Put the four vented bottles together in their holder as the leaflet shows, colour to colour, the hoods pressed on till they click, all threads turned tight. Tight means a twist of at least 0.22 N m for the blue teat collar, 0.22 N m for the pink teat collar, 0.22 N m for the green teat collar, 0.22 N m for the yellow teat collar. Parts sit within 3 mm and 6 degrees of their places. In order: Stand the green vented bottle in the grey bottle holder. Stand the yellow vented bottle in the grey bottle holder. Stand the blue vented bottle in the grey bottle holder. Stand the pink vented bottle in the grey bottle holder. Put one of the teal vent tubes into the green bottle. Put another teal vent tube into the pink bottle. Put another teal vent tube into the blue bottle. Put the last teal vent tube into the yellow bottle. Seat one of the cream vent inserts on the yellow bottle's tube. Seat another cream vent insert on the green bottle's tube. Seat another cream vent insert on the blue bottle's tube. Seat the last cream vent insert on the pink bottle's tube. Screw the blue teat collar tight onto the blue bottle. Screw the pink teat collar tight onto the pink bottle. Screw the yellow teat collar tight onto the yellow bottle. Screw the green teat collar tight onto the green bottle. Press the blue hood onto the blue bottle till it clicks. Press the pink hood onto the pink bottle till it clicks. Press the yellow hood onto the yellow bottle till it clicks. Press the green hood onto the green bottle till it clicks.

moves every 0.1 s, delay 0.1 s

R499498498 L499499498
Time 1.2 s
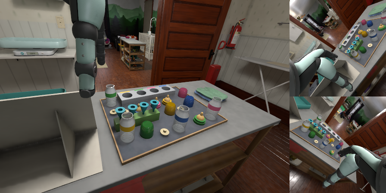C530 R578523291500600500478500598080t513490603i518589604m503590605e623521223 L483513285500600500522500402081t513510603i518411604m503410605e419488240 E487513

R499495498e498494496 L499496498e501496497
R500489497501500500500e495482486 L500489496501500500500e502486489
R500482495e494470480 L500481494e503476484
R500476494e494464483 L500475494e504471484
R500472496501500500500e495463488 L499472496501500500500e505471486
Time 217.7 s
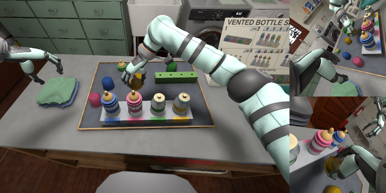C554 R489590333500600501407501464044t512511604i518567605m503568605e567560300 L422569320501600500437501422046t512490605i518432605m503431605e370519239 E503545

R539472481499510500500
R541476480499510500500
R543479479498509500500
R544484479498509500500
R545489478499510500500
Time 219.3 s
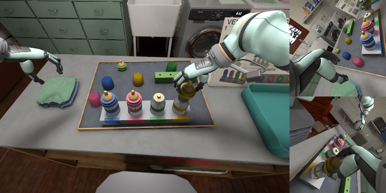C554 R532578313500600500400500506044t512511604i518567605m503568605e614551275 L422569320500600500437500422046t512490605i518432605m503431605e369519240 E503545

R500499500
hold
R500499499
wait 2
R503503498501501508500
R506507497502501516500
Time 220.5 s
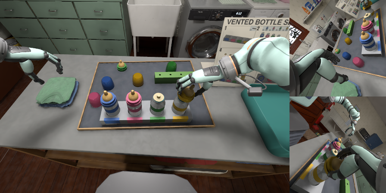C554 R533583313474596502404474507044t512511604i518567605m503568605e619563265 L422569320500600500437500422046t512490605i518432605m503431605e369519240 E503545

R499503499
R498502499
R497501499500500499500
R496500499500500496500
R496499499500500492500
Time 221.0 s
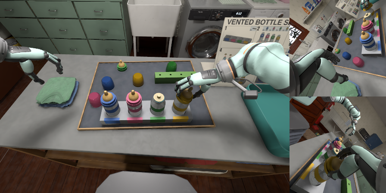C554 R532585313474596502404474507044t512511604i518567605m503568605e619565265 L422569320500600500437500422046t512490605i518432605m503431605e369519240 E503545

R496499499500501489500
R496499499499501488500
R498500499499500489500
R500501499500500491500
R501502499500500495500
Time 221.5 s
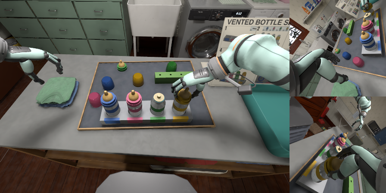C554 R531586313493600501401493507044t512511604i518567605m503568605e616558272 L422569320500600500437500422046t512490605i518432605m503431605e369519240 E503545

R501503499
hold
R501502499
hold
hold
R501503499500507500500t502525495i500484498m501492499
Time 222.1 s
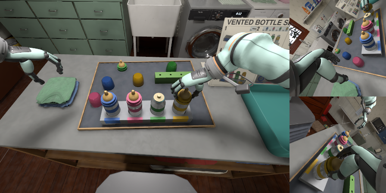C554 R531587313497600501400497507044t512511604i517567605m503568605e615557273 L422569320500600500437501422046t512490605i518432605m503431605e369519240 E503545

R501503499500515500500t503528494i500482497m501491499
R501503499500517500500t503529493m501490499
R501503499499518500500m500490498
R502504499499518500500i499482496
R502504499500520500500t504528493m500489498
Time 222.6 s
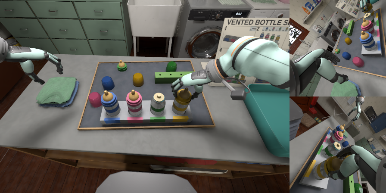C554 R531587313498600502405497532043t511512604i519567605m504569605e617555271 L422569320500600500437501422046t512490605i518432605m503431605e369519240 E503545

R501504499500533499500
R501505499499546499500e497494506
R501505499499551500500
R501504500500549501500
R501500500500531500500
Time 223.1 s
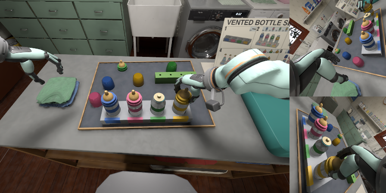C554 R531587314499600503447498585043t512512604i518568605m504569605e616551274 L422569321500600500437501422046t512490605i518432605m503431605e369519241 E503545

R501496499500507500500
R502496498499479500500t504528493i498481496
R502497497499457499500
R502497497500447500500
R502497498501446501500e506515490
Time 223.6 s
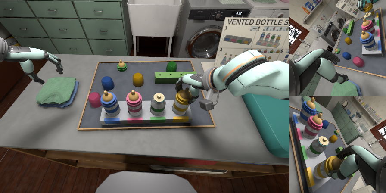C554 R531586313500600501441499581043t513512604i518567605m503569605e616550272 L422569320500600500437500422046t512490605i518432605m503431605e369519239 E503545

R501498500500446501500
R501499500499446501500
R501498500500446501500
R501498500500446500500
R501498499500446499500
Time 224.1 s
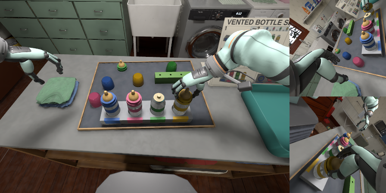C554 R532586313498600501400498490043t514512604i517567605m503568605e613557275 L422569320500600500437500422046t512490605i518432605m503431605e369519240 E503545

R500499499500449500500
R500503499500469500500
R500506499500493499500
R501505498500521498500t501528493
R502505498499544499500
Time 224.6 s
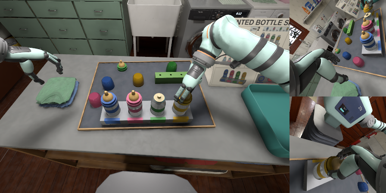C554 R532587313497600500428498430043t514512604i517567605m503568605e603557286 L422569320501600500437501422046t512490605i518432605m503431605e370519239 E503545

R502505499499553500500e529509471
R501505500500555500500
R501505500500555500500
R501505500500555500500
R501505500500555500500e508489491
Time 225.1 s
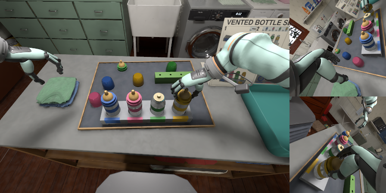C554 R531587313499600501402498517043t512512604i517567605m503569605e616556273 L422569320501600500437501422046t512490605i518432605m503431605e369519241 E503545

R501505500500554501500
R501505500500554501500
R501504500500551500500
R501500500501532500500
R501496500501508500500
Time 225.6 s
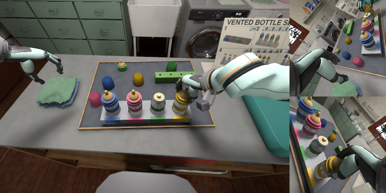C554 R531587314500600502462498593043t512512604i517567605m503569605e614549277 L422569321500600500437501422046t512490605i518432605m503431605e369519241 E503545

R502496498500480500500
R502497497499457500500
R502497497500448501500
R502497499501446501500e506515490
R501498500500446501500
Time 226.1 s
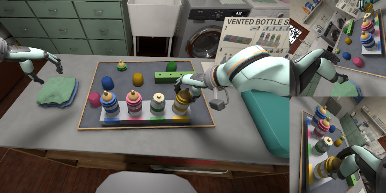C554 R531586313500600502426499567043t513512604i517567605m503568605e618551271 L422569320500600500437501422046t512490605i518432605m503431605e369519240 E503545

R500499500499446501500
R501499500500446500500
R501498499500446500500
R501498499500446500500
R500499499500449500500
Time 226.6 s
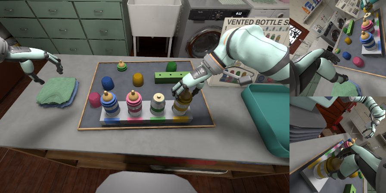C554 R532587313497600500404498470043t513512604i517567605m503568605e610557278 L422569320500600500437500422046t512490605i518432605m503431605e369519240 E503545

R500503499500469499500
R500506499500493499500
R501505498500521499500
R501505499500544499500
R501505499500553500500e529508471
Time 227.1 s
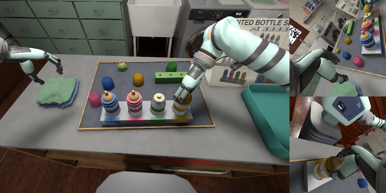C554 R532588313497600500420498440043t513512604i517567605m503568605e605558284 L422569320501600500437501422046t512490605i518432605m503431605e370519240 E503545

R501505499500555500500e527502471
R501505500499554500500e523494475
R501505500500554500500e517489481
R501505500500555500500e509489490
R501505500500555501500
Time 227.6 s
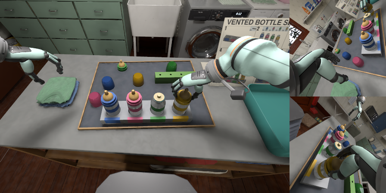C554 R531587313499600502407498537043t512512604i517567605m503568605e618555271 L422569320501600500437501422046t512490605i518432605m503431605e369519241 E503545

R501505500500555500500
R501505500500551500500
R501505500501531501500
R502504500501511500500
hold
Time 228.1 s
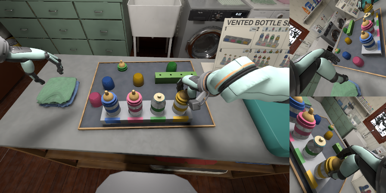C554 R531588314500600503470497595043t512512604i517567605m503568605e613549278 L422569321501600500437501422046t512490605i518432605m503431605e370519241 E503545

hold
R501500500t503533491i500478496m501489498
R501496499500497500500t504541485i500473493m501485497
R501496499500477501500t504542484i499472492m501485496
R502497498500456501500t505543483i498470491m500483495
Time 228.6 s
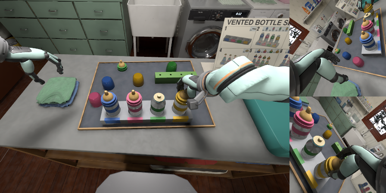C554 R531587313500600502470498595043t512512604i519567605m503569605e612548278 L422569320500600500437500422046t512490605i518432605m503431605e369519240 E503545

R503498497501448500500m500482495
R502498498501447501500e506513491
R501498500500446501500
R501498500500446500500
R501498500500446500500
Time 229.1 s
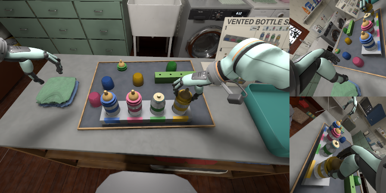C554 R532587313499600502405498531042t513512604i516567605m502568605e617554271 L422569320500600500437501422046t512490605i518432605m503431605e369519240 E503545

R501498500499446500500
R500498499499446500500
R500499499500450500500
R500502499500469499500
R500506499500493499500
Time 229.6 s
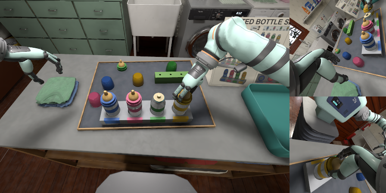C554 R532587313497600499423497436042t513512604i516567605m502568605e604556284 L422569320500600500437500422046t512490605i518432605m503431605e369519239 E503545

R501505498500521499500t503543482i501470491
R501505499500543499500e525512476
R501506500500553500500
R501506500500555500500
R501506500500555500500
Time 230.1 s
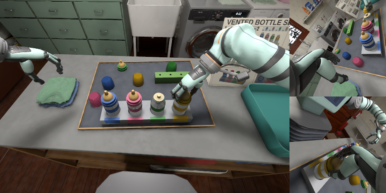C554 R531588313498600501403498476042t512512604i518566605m503568605e611559278 L422569320500600500437501422046t512490605i518432605m503431605e369519240 E503545

R501506500500554500500
R501506500499554500500e508490491
R501506500499554500500e498494503
R501506500500555500500
R501505501500551500500
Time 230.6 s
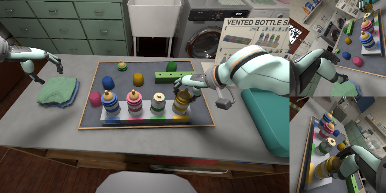C554 R531588314499600502430498571042t511513604i518567605m503569605e618552271 L422569321500600500437501422046t512490605i518432605m503431605e369519241 E503545

R501501501500532500500
R502497500500508500500
R502497498500480500500
R502497497500457499500
R502497497501447500500
